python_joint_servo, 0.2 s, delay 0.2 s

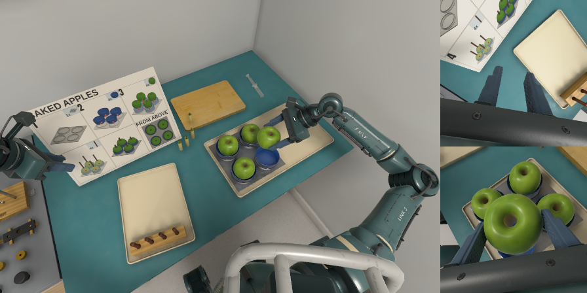R joints 92 74 -77 101 -57 74 -46, 463 -274 155, 21 64 -74, 95 -30 1, 78. L joints 120 51 -98 66 -65 95 -37, 550 331 249, 21 -31 -93, -84 -55 0, 32. Torso joints 248. Base. Camera 161 54 774, 46 -21 -86, -39 -92 2
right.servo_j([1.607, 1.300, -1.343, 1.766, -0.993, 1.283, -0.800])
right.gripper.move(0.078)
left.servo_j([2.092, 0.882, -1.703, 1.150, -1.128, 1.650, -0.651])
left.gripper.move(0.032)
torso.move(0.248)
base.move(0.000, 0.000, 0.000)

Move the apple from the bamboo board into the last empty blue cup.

right.servo_j([1.515, 1.374, -1.365, 1.819, -0.975, 1.240, -0.924])
right.gripper.move(0.071)
left.servo_j([2.092, 0.883, -1.703, 1.152, -1.129, 1.649, -0.650])
